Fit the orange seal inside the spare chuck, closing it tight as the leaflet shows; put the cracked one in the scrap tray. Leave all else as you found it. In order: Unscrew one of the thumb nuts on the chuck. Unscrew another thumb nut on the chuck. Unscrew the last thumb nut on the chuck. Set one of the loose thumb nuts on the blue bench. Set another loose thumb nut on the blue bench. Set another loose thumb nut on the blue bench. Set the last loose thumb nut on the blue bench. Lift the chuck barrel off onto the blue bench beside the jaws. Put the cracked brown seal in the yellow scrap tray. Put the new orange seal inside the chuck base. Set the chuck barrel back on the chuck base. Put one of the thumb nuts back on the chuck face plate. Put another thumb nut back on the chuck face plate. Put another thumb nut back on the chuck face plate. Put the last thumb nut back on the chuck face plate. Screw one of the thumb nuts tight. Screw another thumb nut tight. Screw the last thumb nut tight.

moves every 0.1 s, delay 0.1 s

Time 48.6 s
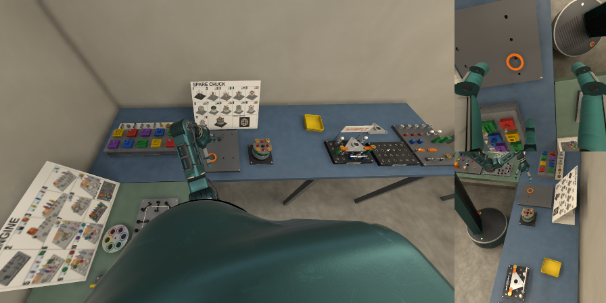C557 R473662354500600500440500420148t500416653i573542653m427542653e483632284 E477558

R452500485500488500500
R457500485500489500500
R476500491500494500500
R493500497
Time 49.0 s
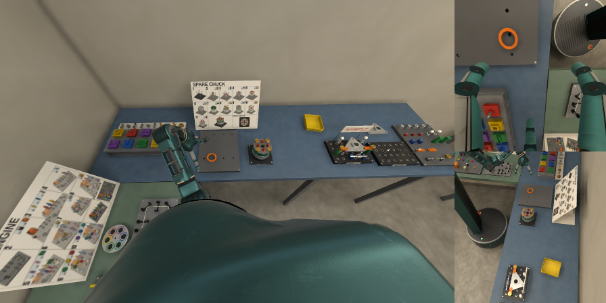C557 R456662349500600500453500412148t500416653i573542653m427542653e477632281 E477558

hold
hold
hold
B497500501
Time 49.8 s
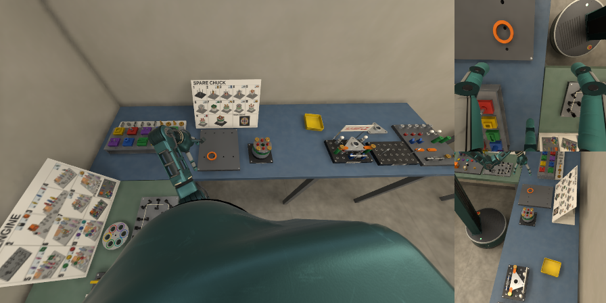C558 R454663347500600500454500411148t500416653i573542653m427542653e477632279 E477558

B445499515
B440499515
B436499515
B435499516
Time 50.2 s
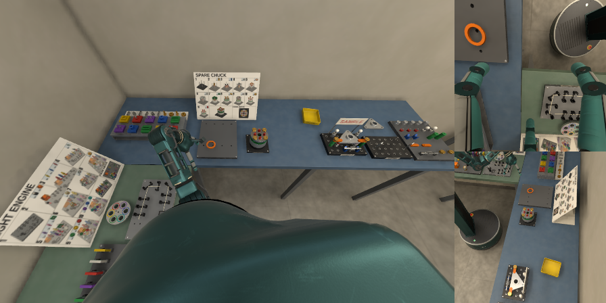C557 R454662348500600500454500411148t500416653i573542653m427542653e476632281 E477558

B437499516
B442499515
B447499513
B456499511
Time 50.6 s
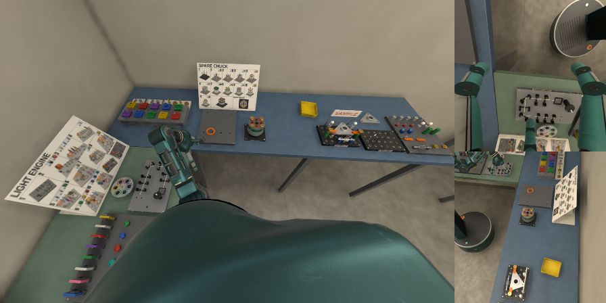C557 R454662348500600500454500411148t500416653i573542653m427542653e476632281 E477558

B467500508
B480500504
B492500501
B499500496
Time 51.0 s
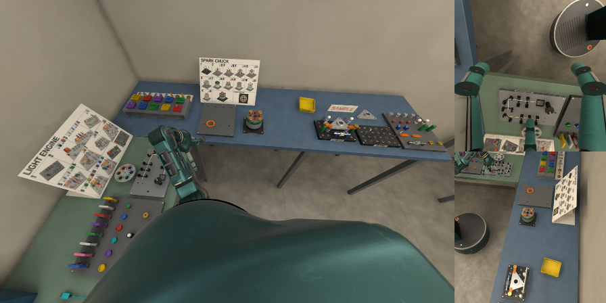C557 R454662349500600501454501411148t500416653i573542653m427542653e476632282 E477558

B501500486
B501500474
B501500464
R503499499 B501500455
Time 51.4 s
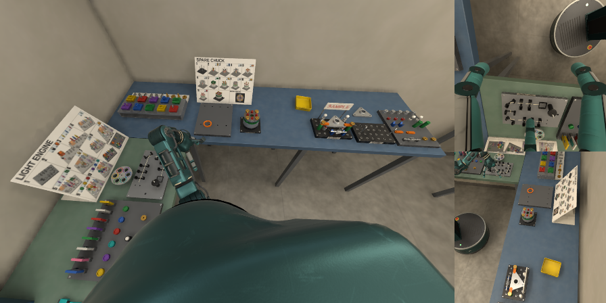C558 R454662348500600500454500411148t500416653i573542653m427542653e477632280 E477558

B501500445
B501500438
B502500432
R500500500 B502500427
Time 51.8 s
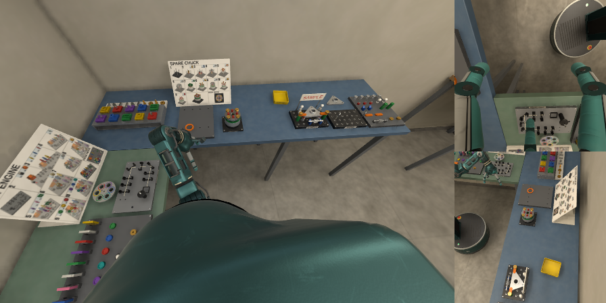C557 R454662348500600500454500411148t500416653i573542653m427542653e476632281 E477558

B502500423
B502500421
B502500420
B502500420
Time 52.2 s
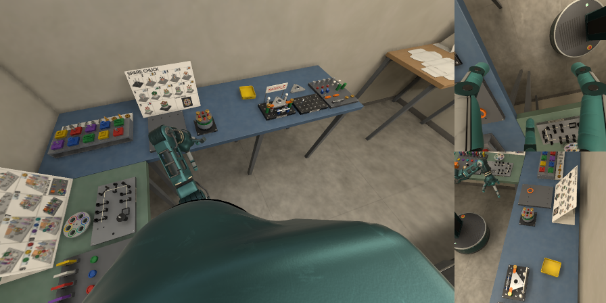C557 R454662348500600500454500411148t500416653i573542653m427542653e476632280 E477558

R500500500 B502500422
B501500427
B501500432
B501500439
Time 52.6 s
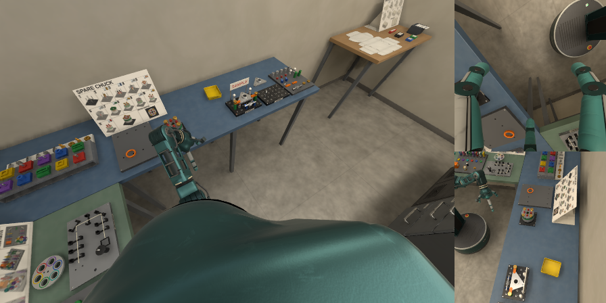C557 R454662348500600500454500411148t500416653i573542653m427542653e477632280 E477558

B502500446
R499500500 B501500454
B501500463
B501500474
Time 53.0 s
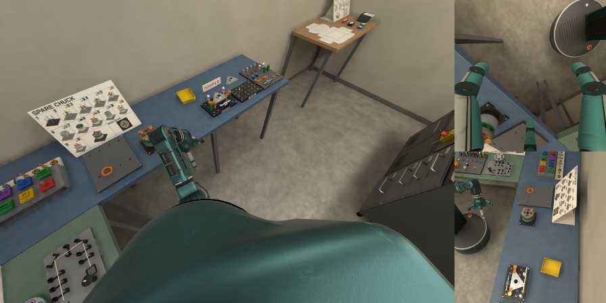C557 R454662348500600500454500411148t500416653i573542653m427542653e476632280 E477558

R499499499 B501500485
R498500499 B501500495
B508500503
B520500509
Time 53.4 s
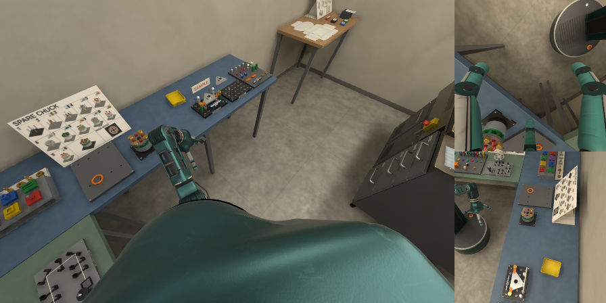C557 R454662348500600500454500411148t500416653i573542653m427542653e476632280 E477558

B532500514
B543501519
B553501523
B559501524
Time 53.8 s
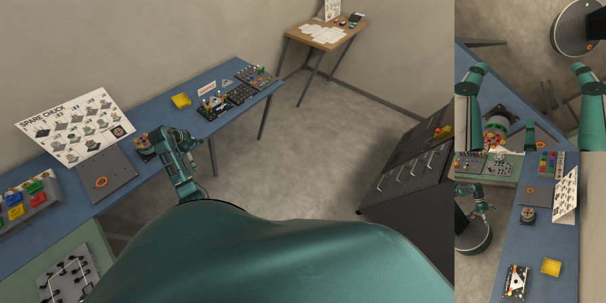C557 R453662349500600501454500411148t500416653i573542653m427542653e476632282 E477558

B563501526
B564502528
R500499499500499500500 B563502527
B559501523
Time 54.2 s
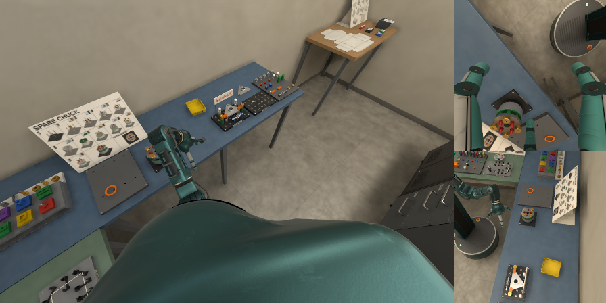C557 R454662348500600500454500411148t500416653i573542653m427542653e476632280 E477558

B553501520
B545501519
B534501515
B522500508
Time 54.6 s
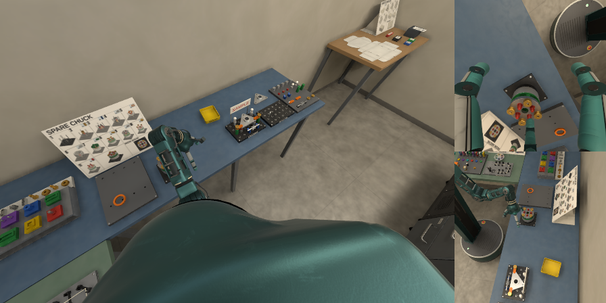C558 R454663348500600500455500411148t500416653i573542653m427542653e477632279 E477558

B510500503
hold
hold
hold
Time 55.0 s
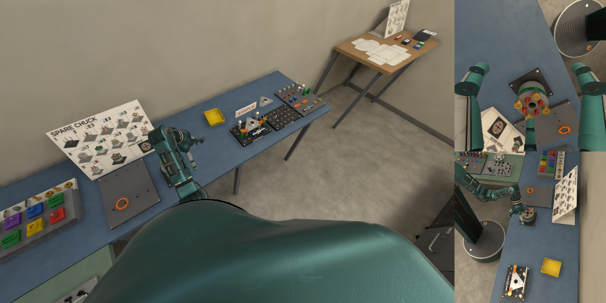C557 R454662348500600500455500411148t500416653i573542653m427542653e477632280 E477558

hold
hold
hold
hold
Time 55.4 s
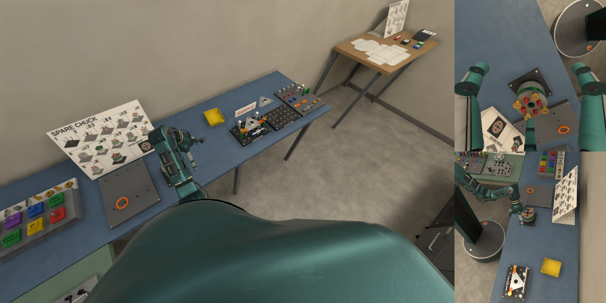C557 R454662348500600500455500411148t500416653i573542653m427542653e476632280 E477558

hold
E507499
E529497
E561494
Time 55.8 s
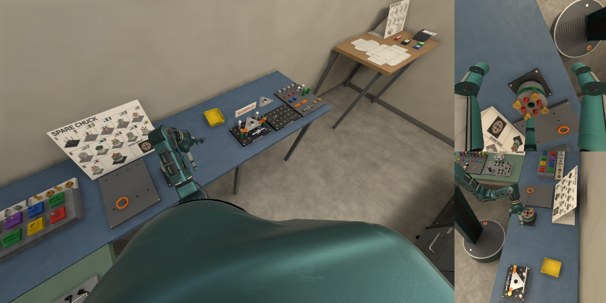C557 R454662348500600500454500411148t500416653i573542653m427542653e476632281 E477557

E589491
E601490
E591491
E563494
